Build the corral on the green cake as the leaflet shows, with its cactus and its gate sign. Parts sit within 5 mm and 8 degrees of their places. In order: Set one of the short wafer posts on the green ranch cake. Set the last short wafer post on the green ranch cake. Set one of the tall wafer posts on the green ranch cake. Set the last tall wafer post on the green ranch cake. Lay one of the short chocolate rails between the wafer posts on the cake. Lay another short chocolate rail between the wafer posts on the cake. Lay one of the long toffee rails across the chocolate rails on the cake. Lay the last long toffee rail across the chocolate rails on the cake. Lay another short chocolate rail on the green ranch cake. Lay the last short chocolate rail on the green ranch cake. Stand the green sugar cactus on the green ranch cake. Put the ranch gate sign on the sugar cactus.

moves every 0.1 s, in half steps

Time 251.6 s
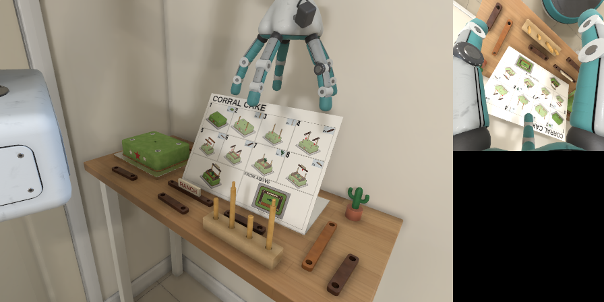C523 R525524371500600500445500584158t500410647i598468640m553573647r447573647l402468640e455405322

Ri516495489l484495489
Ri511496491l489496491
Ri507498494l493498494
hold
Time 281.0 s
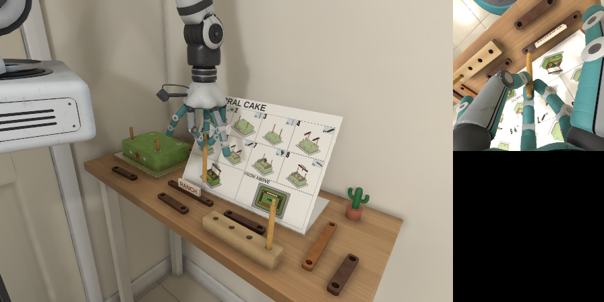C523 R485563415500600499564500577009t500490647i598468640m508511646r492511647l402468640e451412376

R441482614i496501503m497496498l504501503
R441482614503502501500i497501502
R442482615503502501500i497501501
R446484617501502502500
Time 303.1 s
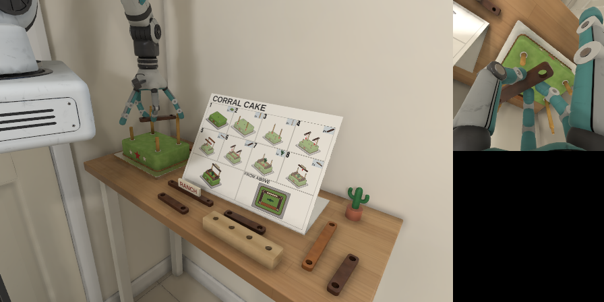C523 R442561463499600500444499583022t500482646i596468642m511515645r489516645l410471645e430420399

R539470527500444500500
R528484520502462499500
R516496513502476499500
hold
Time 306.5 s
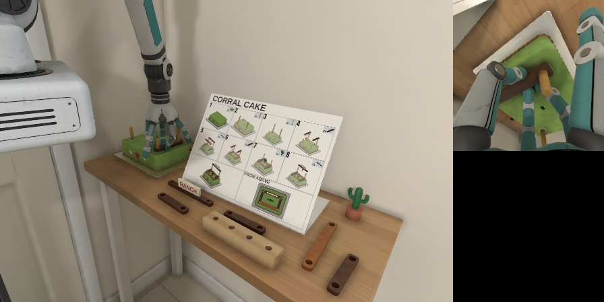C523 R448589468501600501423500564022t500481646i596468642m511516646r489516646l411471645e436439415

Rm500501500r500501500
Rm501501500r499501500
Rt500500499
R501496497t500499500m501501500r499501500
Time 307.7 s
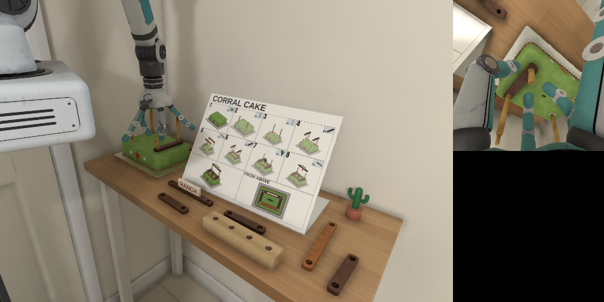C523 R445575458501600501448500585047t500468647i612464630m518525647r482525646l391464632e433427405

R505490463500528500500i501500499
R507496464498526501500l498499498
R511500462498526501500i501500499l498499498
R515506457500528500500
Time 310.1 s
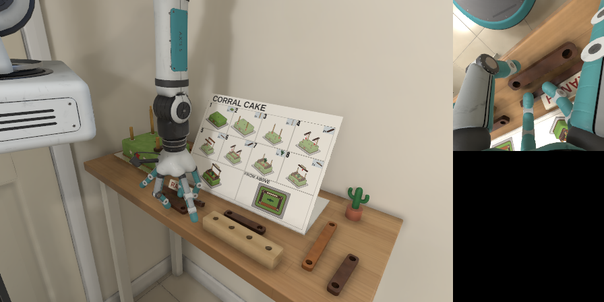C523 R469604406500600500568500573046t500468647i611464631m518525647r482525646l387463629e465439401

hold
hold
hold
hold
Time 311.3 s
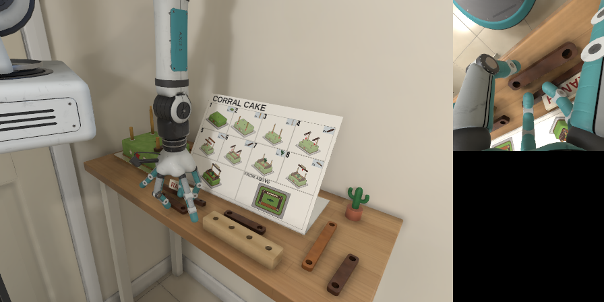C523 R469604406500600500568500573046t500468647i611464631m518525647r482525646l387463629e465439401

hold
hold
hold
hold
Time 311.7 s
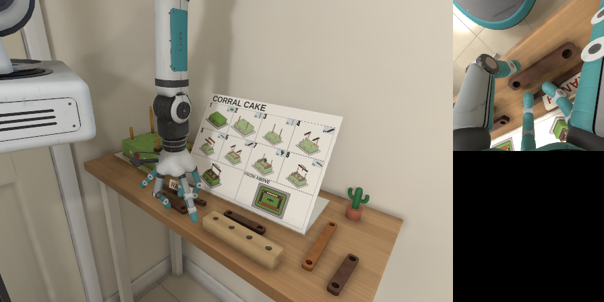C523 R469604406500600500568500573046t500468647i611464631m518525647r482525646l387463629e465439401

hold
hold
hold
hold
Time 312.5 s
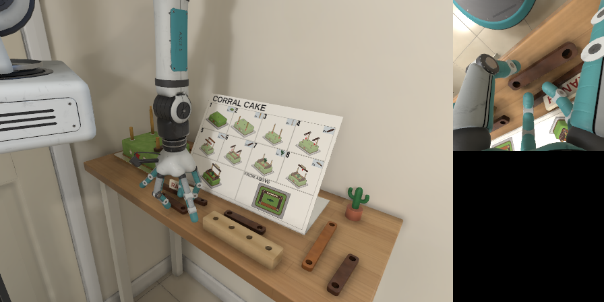C523 R469604406500600500568500573046t500468647i611464631m518525647r482525646l387463629e465439401

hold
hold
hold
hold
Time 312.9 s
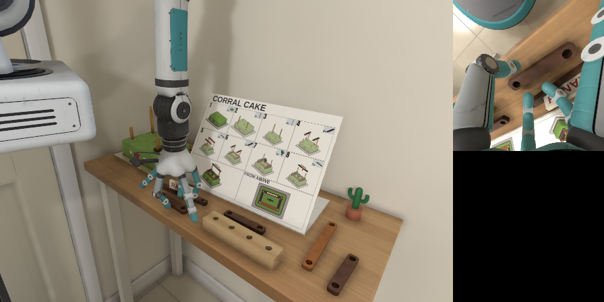C523 R469604406500600500568500573046t500468647i611464631m518525647r482525646l387463629e465439401

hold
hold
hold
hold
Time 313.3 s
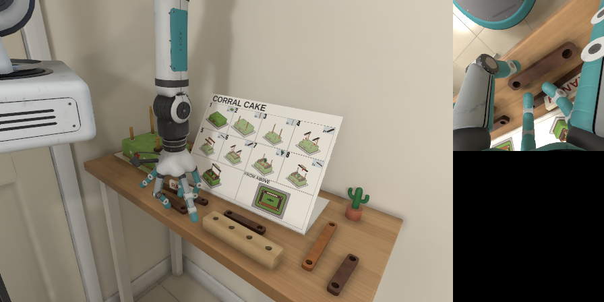C523 R469604406500600500568500573046t500468647i611464631m518525647r482525646l387463629e465439401

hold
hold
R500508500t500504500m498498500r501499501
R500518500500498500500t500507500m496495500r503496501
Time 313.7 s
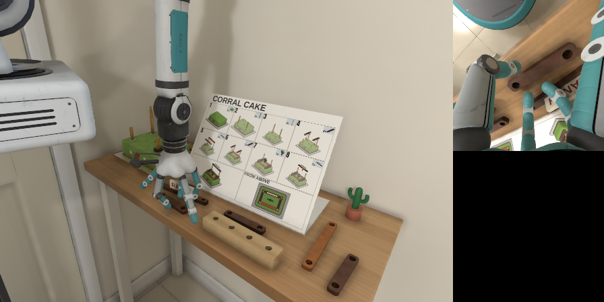C523 R469605406500600500568500573044t500470647i611464631m517524647r482525647l387463629e465440402

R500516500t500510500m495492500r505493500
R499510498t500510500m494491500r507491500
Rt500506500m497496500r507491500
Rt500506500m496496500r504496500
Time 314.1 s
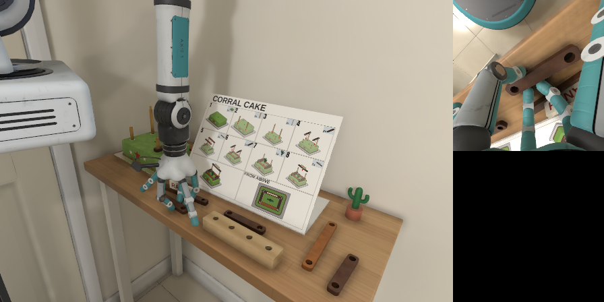C523 R469607407500600500567500574025t500480648i611464631m512517647r488516648l387463629e466443403

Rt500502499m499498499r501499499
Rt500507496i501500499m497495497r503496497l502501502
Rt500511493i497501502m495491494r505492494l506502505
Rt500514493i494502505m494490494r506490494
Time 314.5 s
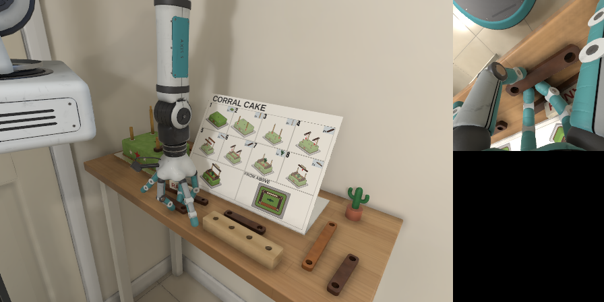C523 R469607407500600500567500574022t500481646i608465634m511515646r489516646l391465632e466443403

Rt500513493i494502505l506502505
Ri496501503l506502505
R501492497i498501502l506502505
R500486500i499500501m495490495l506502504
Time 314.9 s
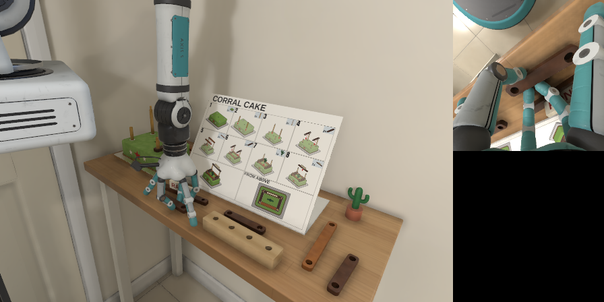C523 R469606407500600500567500574021t500482646i601468640m511515646r489516646l397467638e466442403

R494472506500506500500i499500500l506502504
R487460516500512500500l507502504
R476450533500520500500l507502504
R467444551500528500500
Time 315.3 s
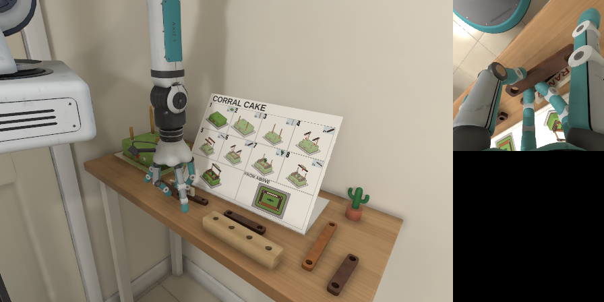C523 R465598412500600500576500565021t500482646i595469643m511515646r489516646l406469643e460435402

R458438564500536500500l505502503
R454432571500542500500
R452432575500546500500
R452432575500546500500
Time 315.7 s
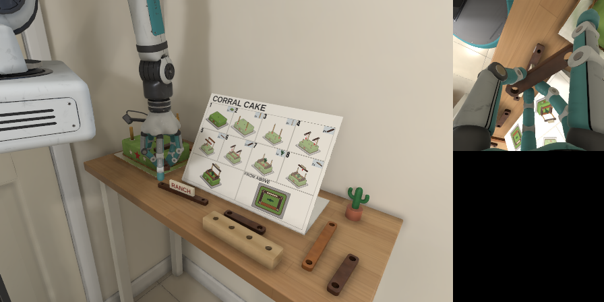C523 R455583428501600500592499539021t500482646i595469643m511515646r489516646l409471645e444425400

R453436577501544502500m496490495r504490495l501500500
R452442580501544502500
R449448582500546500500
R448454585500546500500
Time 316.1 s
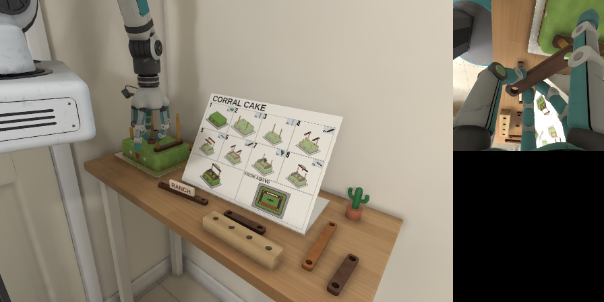C523 R444571447501600499600499506021t500482646i595469643m511515646r489515646l410471645e433420398

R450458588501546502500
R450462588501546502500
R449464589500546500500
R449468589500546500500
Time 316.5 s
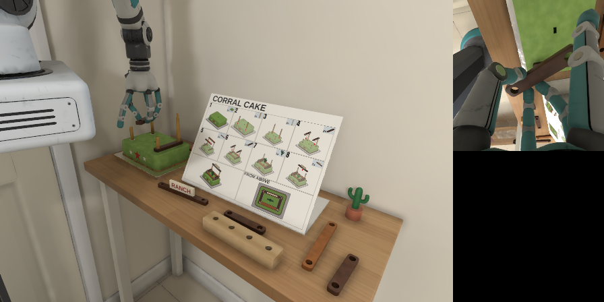C523 R433563467500600499596499471021t500482646i595469643m511515646r489515646l410471645e427422401

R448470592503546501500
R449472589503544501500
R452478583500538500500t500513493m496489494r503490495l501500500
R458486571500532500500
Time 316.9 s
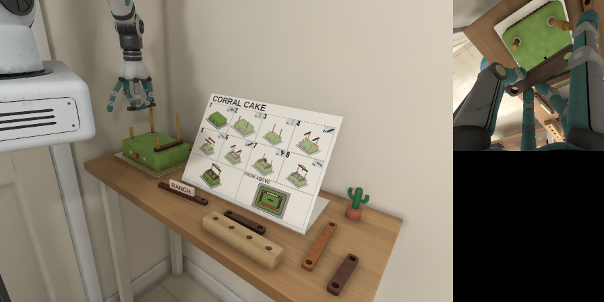C523 R422559486500600499582499443021t500482646i595469643m511515646r489515646l411471645e421428408

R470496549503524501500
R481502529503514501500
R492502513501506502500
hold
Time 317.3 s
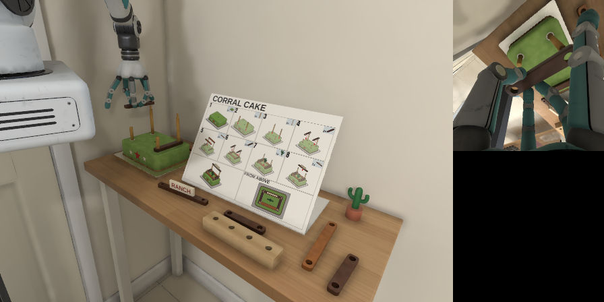C523 R419559492500600499577500436021t500482646i595469643m511515646r489515646l411471645e419433412

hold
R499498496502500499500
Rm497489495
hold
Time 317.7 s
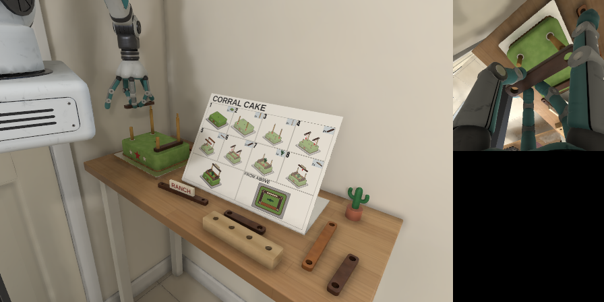C523 R419559492500600500577500436021t500482646i595469643m511515646r489515646l411471645e419433412

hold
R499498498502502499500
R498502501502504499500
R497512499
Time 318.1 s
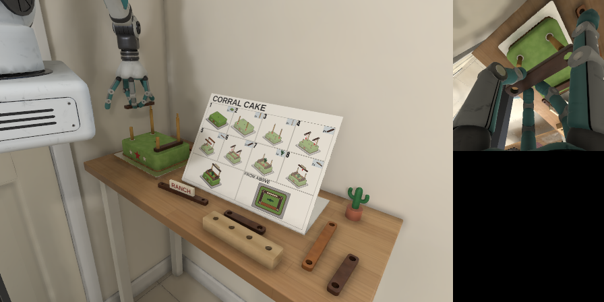C523 R418560493500600500575500434021t500482646i595469643m511515646r489515646l411471645e419433412

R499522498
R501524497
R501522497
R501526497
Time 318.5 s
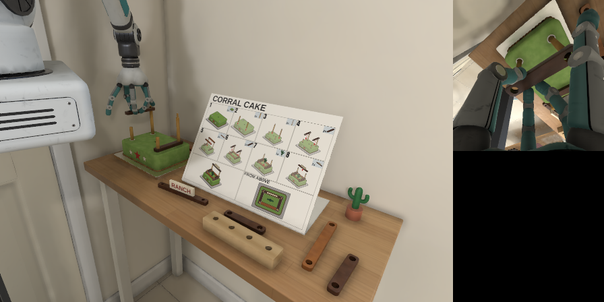C523 R418566493500600500575500434021t500482646i595469643m511515646r489515646l411471645e419436415

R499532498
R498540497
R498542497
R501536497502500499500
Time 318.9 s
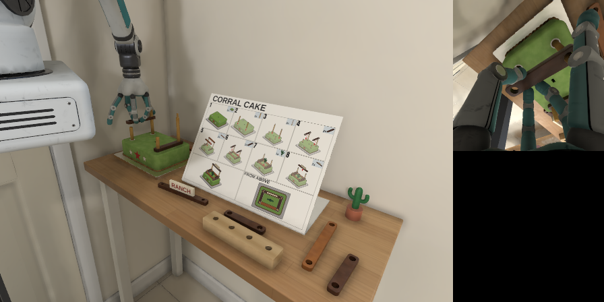C523 R418575493501600500575500434021t500482646i595469643m511515646r489515646l411471645e419441418

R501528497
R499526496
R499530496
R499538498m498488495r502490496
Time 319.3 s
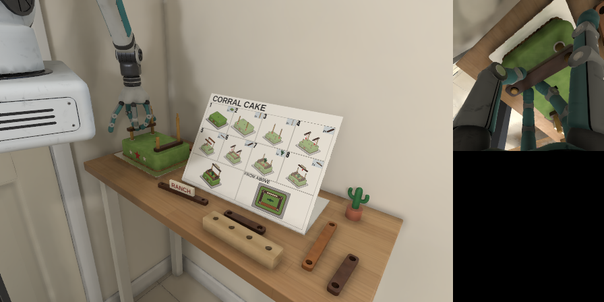C523 R418582492501600501575500434021t500482646i595469643m511515646r489515646l411471645e419445421

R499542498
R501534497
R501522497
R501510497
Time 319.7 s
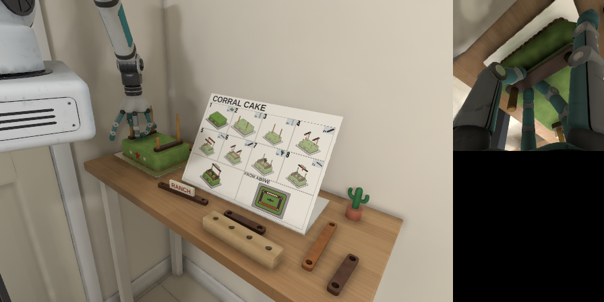C523 R418589493501600500575500434021t500481647i595469643m511515646r489515646l411471645e419450423

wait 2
R498498497
Rt500511494i504499497m497491495r502492496
Rt500504498i502499499m499496499r501497499
R501500497t500499500i501500500m501500500r500501500
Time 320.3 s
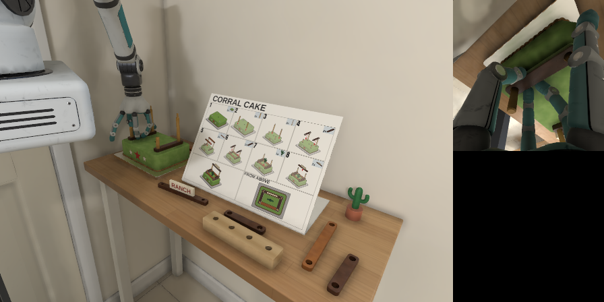C523 R418589493501600501575500434022t500481647i595469644m511515646r489515646l411471645e419450424

Rm501501500
Rr499501500
R499498498t500499500m501501500
R499494498t500497500i503499498m502502500r497502500l496499498
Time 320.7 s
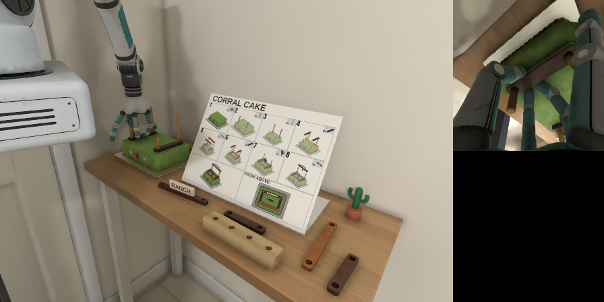C523 R418589493501600501575500434025t500479647i595469643m512516647r489517647l411471645e419451424

R501488497t500493500i507497495m504506500r495505500l490497495
R501480497500498500500t500491500i509497493m505508500r494507500l484495491
R507470500500488500500t500492500i509497493m505507500r495507500l485495490
R519462504500476500500i509497493l488496491
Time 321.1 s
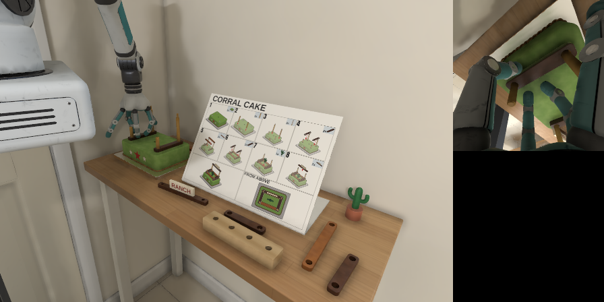C523 R419587493501600501577500436040t500471647i602467638m516522647r484522647l399467639e419448422

R539462508499458498500i508497493l491497493
R555464511499442498500i506498495
R568468508498432501500l497499497
R576472502498428501500i504499497
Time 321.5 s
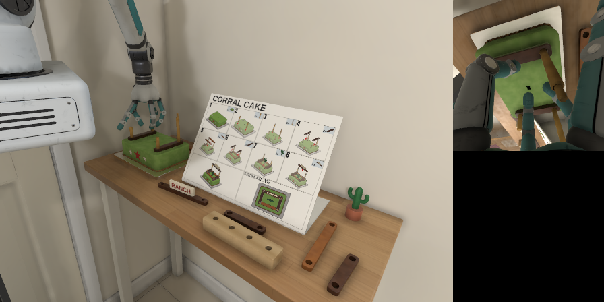C523 R428579495501600500594499466047t500468647i610464632m519525647r481525647l388463630e425445421

R582476496500428500500
R582480494500430500500i501500499
R578486494500436500500
R569494495500442500500
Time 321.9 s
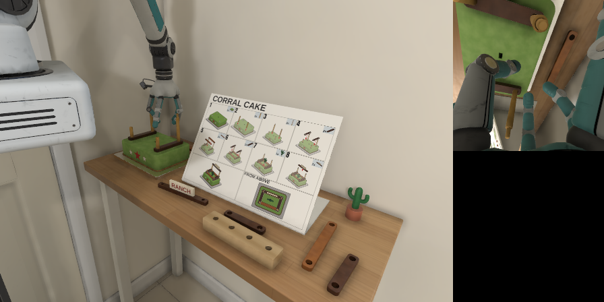C523 R448574495500600500597500524047t500468647i613463629m519525647r481525647l388463629e434444419

R559504502500448500500
R550514510500454500500
R540530524500460500500
R529546533502464499500
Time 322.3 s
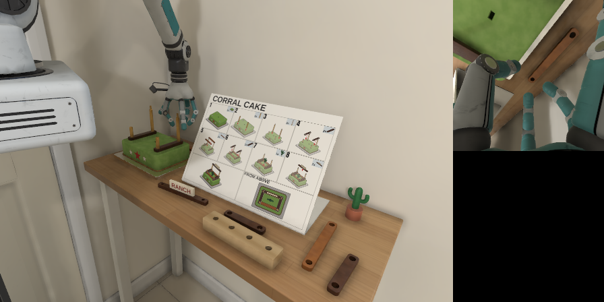C523 R459578498500600500583500556047t500468647i613463629m519525647r481525647l387463629e440451421

R519562543502468499500
R510574548500472500500
R504580545500476500500
R502576539502480499500
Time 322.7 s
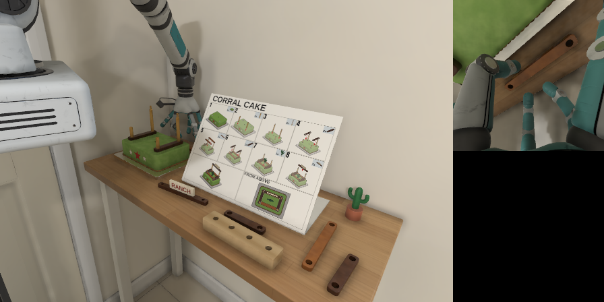C523 R462594508499600499568501573047t500468647i613463629m519525647r481525647l387463629e442472428

R499558524502486499500
R498540511502492499500
R499518503
R499504498
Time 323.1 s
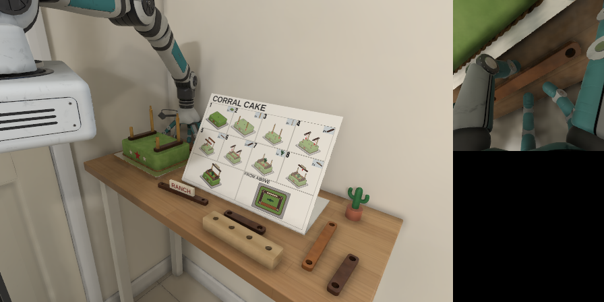C523 R462604512500600499563500578047t500468647i613463629m519525647r481525647l387463629e441484430

hold
hold
hold
R499506498t500502500m499499500r501499500
R500514500500502500500t500506500m497496500r503496500
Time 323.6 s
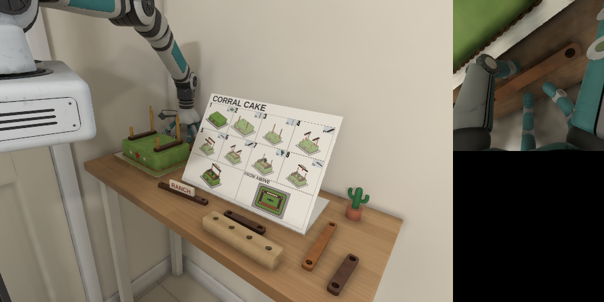C523 R462605512500600500563500578047t500469647i613463629m519525647r481525647l387463629e441485430

R502514499t500509500m495493500r505493500
R501510497t500510500m494491500r506492500
Rt500506500m493491500r507491500
Rt500506500m496495500r503496500
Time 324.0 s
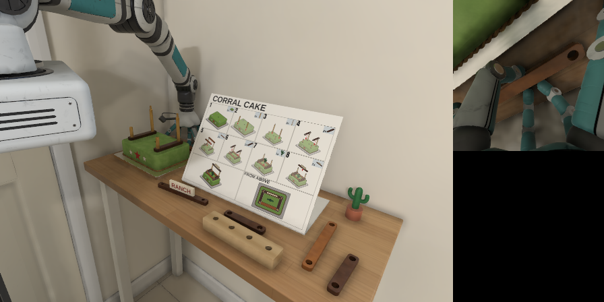C523 R462607513500600500563500577029t500478647i613463629m513518647r486519647l387463629e441488430

Rt500503499r502497499
Rt500506496i499500501m498497497r502497497l501501501
Rt500511494i495502505m495492495r505493495l504502504
Rt500514492i494502505m493490493r506491494l506502505
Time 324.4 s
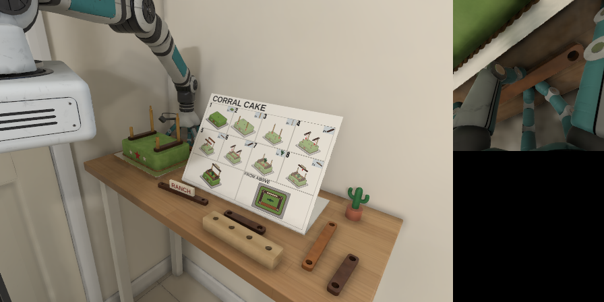C523 R462607513500600500563500577022t500481646i610464632m511515646r489516646l390464631e441488430

Rt500513493i494502505l506502505
Ri494502505l506502505
R499490496t500512494i494502505m495490495l506502505
R499482496i494502505l506502504
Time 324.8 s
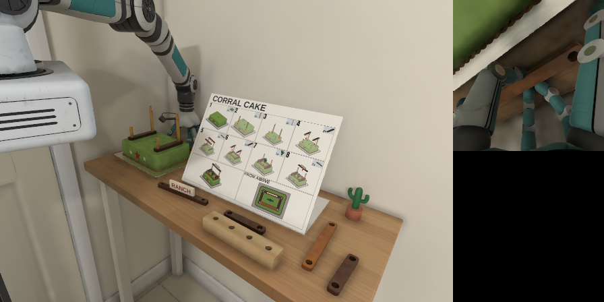C523 R462607512500600500563500577021t500481646i604466637m510515646r490516646l396466636e441488430

R497462495l506502504
R493444490l507502504
R486416483l507502504
R478394474r504491495l507502504
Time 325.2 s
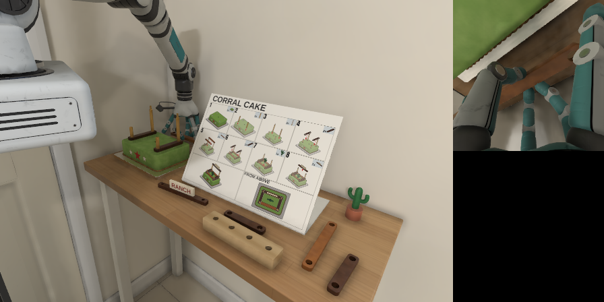C523 R461596511500600500563500577021t500481646i600468640m510515646r490515646l404469641e441475429

R470378472l506502503
R463376469
R458384465500502500500
R456398459
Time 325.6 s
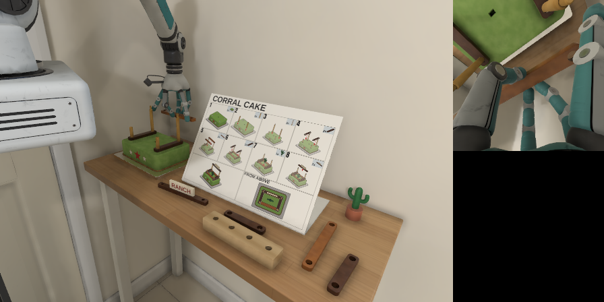C523 R452568504501600501564499577021t500481646i600468640m510515646r489515646l410471644e436449421

R453422454
R453448454498502501500
R461474463
R473492474
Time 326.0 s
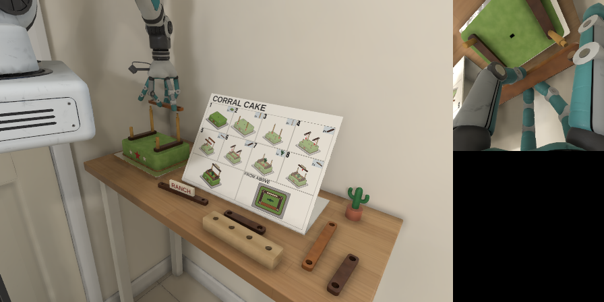C523 R443559495500600501565499576021t500481646i600468640m510515646r489515646l410471644e431436414

R487500484t500513493m496490495r504491496l501500501
hold
hold
hold
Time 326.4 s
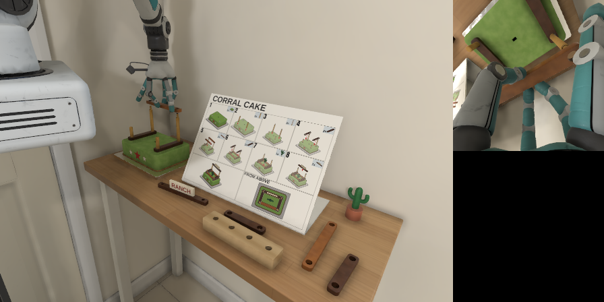C523 R443559494500600500565500576021t500481646i600468640m511515646r489515646l410471645e430435413

R498510497
R498520497503502501500
R498526497
R501524497
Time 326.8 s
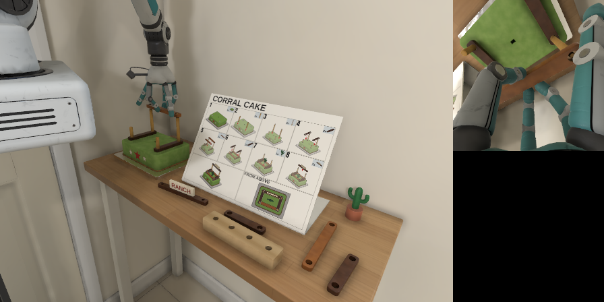C523 R442563494500600501565499576021t500481646i600468640m511515646r489515646l411471645e430436414

R501528497
R499530496
R498536497500498500500
R498540497m497489494r503491495
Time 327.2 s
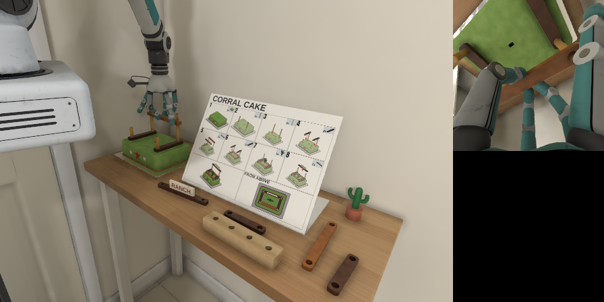C523 R442570494500600501565499576021t500481646i600468640m511515646r489515646l411471645e431441417

R499544496
R501544497
R501542497
R499540496
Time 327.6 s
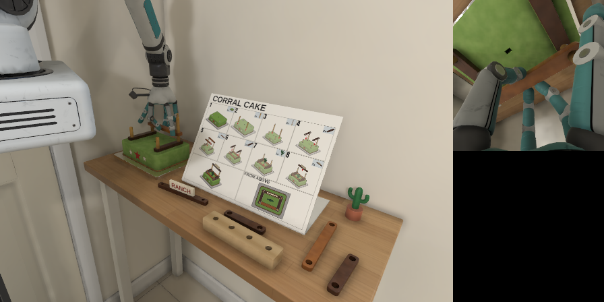C523 R442582494500600501565500576021t500481646i600468640m511515646r490515646l411471645e431447421

R499534496
R498524497
hold
R501500497
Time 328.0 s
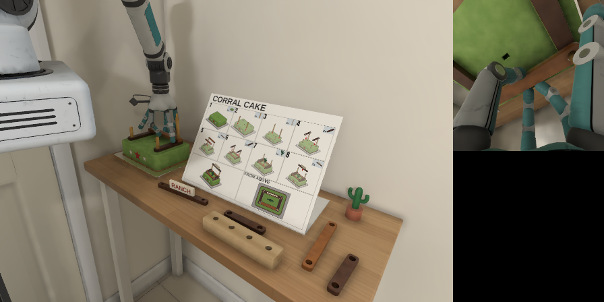C523 R442586494500600501565499576021t500481646i600468640m511515646r489515646l411471645e432450423

hold
hold
hold
R499498498t500510495m497492497r501493498
R499500498t500503498m499497499r501498499
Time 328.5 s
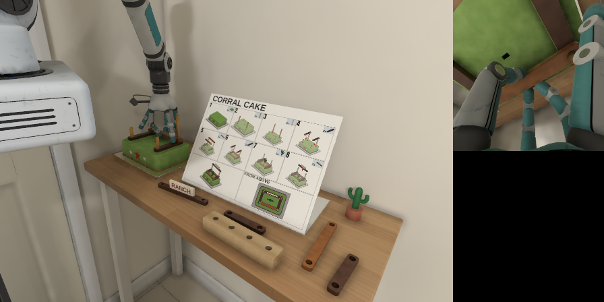C523 R442587494500600501565499576022t500481646i600468640m511515646r489515646l411471645e432450423

Rt500499500m500500499r500500499
Rm500500499r500500499
R499498496m501501500r499501500
R499494496t500499500
